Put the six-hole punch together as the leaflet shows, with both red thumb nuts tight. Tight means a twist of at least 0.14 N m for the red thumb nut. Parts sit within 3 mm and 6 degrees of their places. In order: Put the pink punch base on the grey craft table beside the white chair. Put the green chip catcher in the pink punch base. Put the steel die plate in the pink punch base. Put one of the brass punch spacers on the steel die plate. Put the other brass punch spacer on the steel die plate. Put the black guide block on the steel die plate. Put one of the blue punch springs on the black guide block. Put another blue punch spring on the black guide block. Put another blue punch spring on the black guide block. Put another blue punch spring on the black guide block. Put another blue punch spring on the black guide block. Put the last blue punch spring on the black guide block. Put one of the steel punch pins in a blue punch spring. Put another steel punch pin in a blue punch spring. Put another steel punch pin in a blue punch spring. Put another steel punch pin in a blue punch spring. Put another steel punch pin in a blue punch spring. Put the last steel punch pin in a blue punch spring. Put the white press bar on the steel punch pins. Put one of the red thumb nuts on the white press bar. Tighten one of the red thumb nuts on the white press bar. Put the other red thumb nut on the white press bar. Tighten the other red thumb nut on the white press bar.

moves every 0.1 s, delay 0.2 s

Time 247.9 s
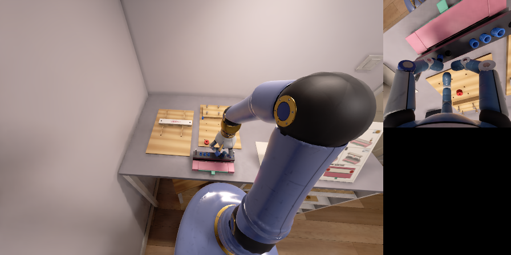C552 R537657342500600500446500584017t500483632i515508633m485508632e541534287 E505552

R483506558501478501500
R482506559501477501500
R483506559501477500500
R483506558501478500500
R484506555502479500500
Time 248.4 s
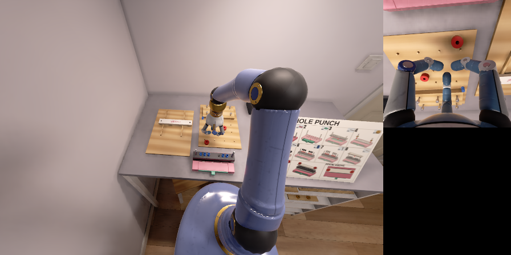C552 R528659373500600498416501555017t500483632i515508633m485508632e541548311 E505552

R485505552502480501500
R487504544502483501500
R490504536501486500500
R493503526501490500500
R495502518502493500500
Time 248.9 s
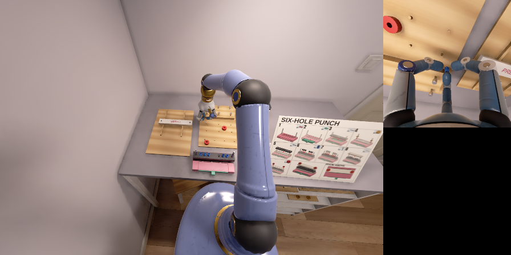C552 R521662399500600499403500524017t500483632i515508633m485508632e539567328 E505552

R497501509
hold
hold
hold
R500506501
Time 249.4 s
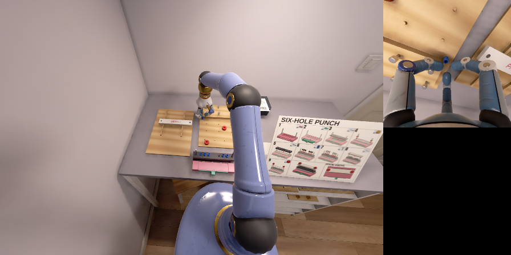C552 R520663404500600500402500518017t500483632i515508633m485508632e538571330 E505552

R500513501
R500514501
R500513500
R500512500
R500511500
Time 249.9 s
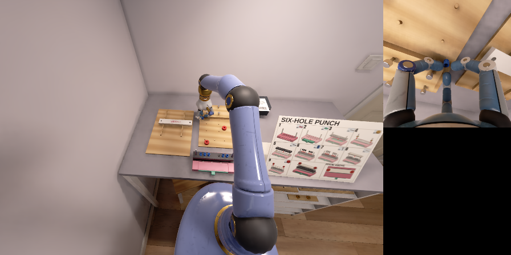C552 R520668404500600500402500518017t500483632i515508633m485508632e538573332 E505552

R500506500
hold
hold
Rt500503500i498499500m502499500
Rt500505500i496498500m504498500
Ri496498500m504498500
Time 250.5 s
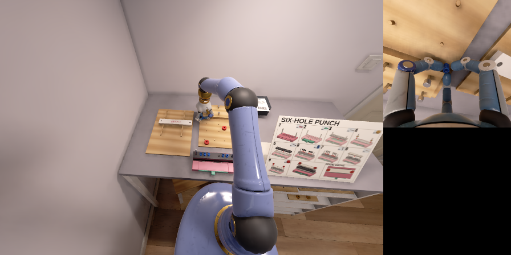C552 R520671404500600500402500518017t500484632i515508633m485508632e538575332 E505552

Rt500504500i496498500m504498500
Rt500504500i496497500m504497500
Rt500500499i498499498m502499498
Rt500502498i496497496m504497496
Rt500503497i495497495m505497495
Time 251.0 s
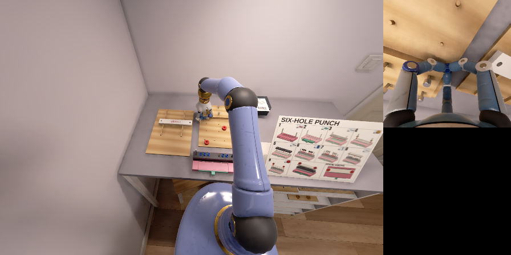C552 R519671404500600500402500518008t500489633i511506634m489506634e538575332 E505552

R501498500
R501492498i496498497
R501486495500501500500m504497497
R504484485500505500500
R506486473500511500500
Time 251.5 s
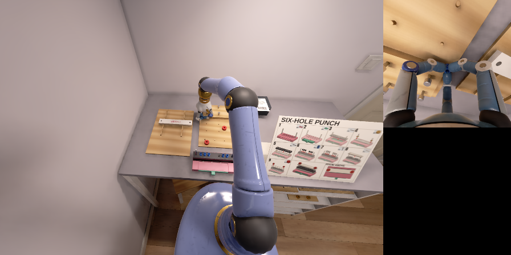C552 R520669403500600500402500518007t500489632i510506632m490506632e538572331 E505552

R510488457500517500500
R513490444499521501500
R514490438499523501500
R514490438499524500500
R515490437498525500500
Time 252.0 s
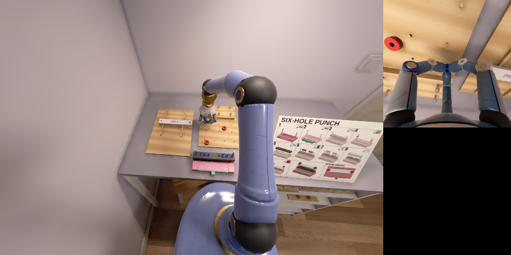C552 R524663383499600501410499544007t500489632i510506632m489506632e541552315 E505552

R515491437498524500500
R514491439498523500500
R513491442498522500500
R511493451498518500500
R509494461499515500500
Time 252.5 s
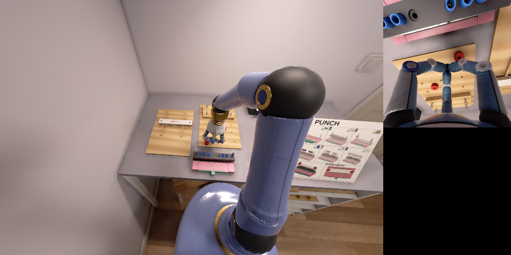C552 R532658349499600501438499578007t500489632i510506632m489505632e541536290 E505552

R507496472499511500500
R504497481498508500500
R502499490
hold
hold
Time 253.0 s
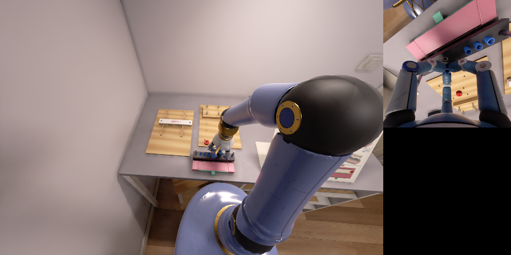C552 R535656332499600500457500590007t500489632i510506632m489505632e540532279 E505552

hold
R500504499
R500508499
R500509499
R500507499
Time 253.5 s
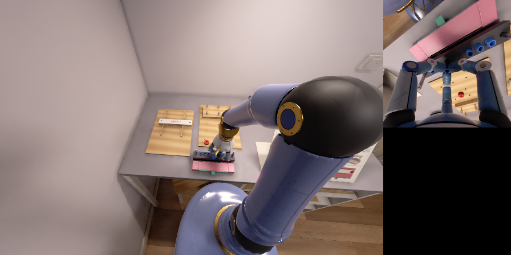C552 R535657332500600500457500590007t500489632i510506632m489505632e540532280 E505552

R501505500
R501504501t500503498i497497498m505499498
hold
R500502500
hold
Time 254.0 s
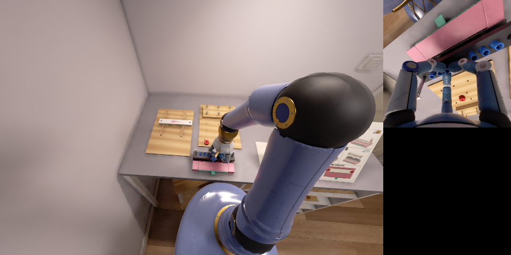C552 R536660332500600499457500590007t500489632i510506632m490506632e541533283 E505552

hold
hold
Rt500501499i498499499m502499499
Rt500500501i499500500m501500500
Rt500499500i501500500m499500500
Rt500498500i501501500m498501500
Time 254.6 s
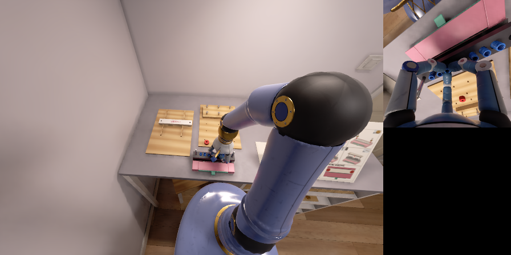C552 R536661332500600500457500590007t500489632i511506632m490506632e541533283 E505552

Rt500498499i502501499
Rt500497500i503502500m497502500
Rt500497500
hold
R499495502
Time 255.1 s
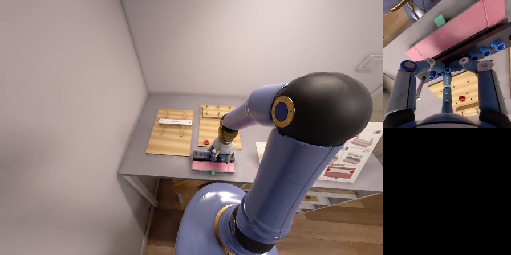C552 R536661332500600500457500590014t500485632i514507632m487508632e541533283 E505552

R499487505t500499500
R498485517500503500500
R496491537500508500500
R494498553500511500500t500500501
R493501560500511500500
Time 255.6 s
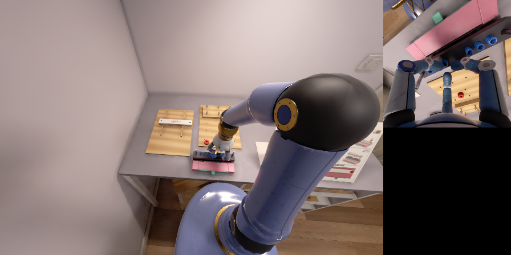C551 R535656340500600500462500592017t500483632i515508633m486509632e540534286 E505552

R492501562501512500500
R492501564501512500500
R492501565501512500500
R493501564501512500500
R493501562502512500500
